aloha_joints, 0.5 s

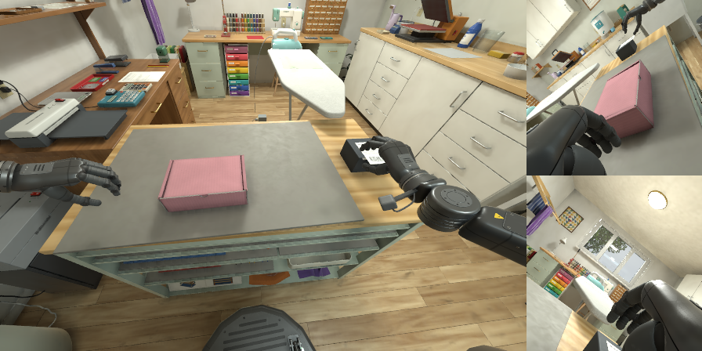R joints 114 100 -121 132 -19 -33 99, 492 -385 125, 74 -1 -67, 67 2 74, 35, tips 15 22 124, 21 72 126, 4 71 126, -13 71 121, -28 74 109. L joints 70 79 -57 97 133 -64 -64, 465 326 101, 11 -29 -95, -33 89 -31, 36, tips 15 -21 125, 21 -72 125, 4 -72 125, -12 -73 121, -27 -75 109. Torso joints 186. Base. Head -9 39. Camera 155 -13 467, 66 -12 -74, -16 -99 3
[1.226, 1.387, -1.000, 1.687, 2.322, -1.122, -1.112, 0.38, 0.015, -0.021, 0.125, 0.021, -0.072, 0.125, 0.004, -0.072, 0.125, -0.012, -0.073, 0.121, -0.027, -0.075, 0.109, 1.986, 1.744, -2.106, 2.298, -0.330, -0.584, 1.736, 0.36, 0.015, 0.022, 0.124, 0.021, 0.072, 0.126, 0.004, 0.071, 0.126, -0.013, 0.071, 0.121, -0.028, 0.074, 0.109, 0.186, 0.000, 0.000, 0.000, -0.159, 0.677]

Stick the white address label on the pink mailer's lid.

[1.230, 1.384, -1.002, 1.688, 2.315, -1.123, -1.105, 0.37, 0.015, -0.021, 0.124, 0.021, -0.072, 0.125, 0.004, -0.072, 0.126, -0.012, -0.073, 0.121, -0.027, -0.075, 0.109, 2.268, 1.990, -2.559, 2.097, -1.329, -0.556, 2.476, 0.36, 0.015, 0.021, 0.124, 0.021, 0.072, 0.126, 0.004, 0.072, 0.126, -0.013, 0.071, 0.121, -0.028, 0.075, 0.109, 0.186, 0.000, 0.000, 0.000, -0.159, 0.677]
